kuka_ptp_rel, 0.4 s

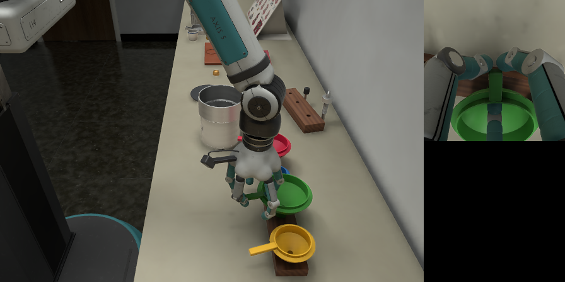R joints 20 68 80 -2 34 -68, 607 -206 851, -3 -1 -100, 65 76 -3, 57, tips 0 -16 146, 17 -5 147, 32 45 147, -22 31 148, -53 -17 147. Torso joints 860. Base. Camera 526 -740 1413, 0 80 -61, 100 0 0

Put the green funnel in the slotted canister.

PTP_REL {A1 0.29, A2 -8.42, A3 7.49, A4 3.08, A5 -1.22, A6 -1.96}
GRIP(41.4)
SET_thumb({thumb_x 0.0, thumb_y -4.6, thumb_z 2.9})
SET_index({index_x 6.5, index_y -0.9, index_z 3.6})
SET_ring({ring_x -4.2, ring_y 5.5, ring_z 2.4})
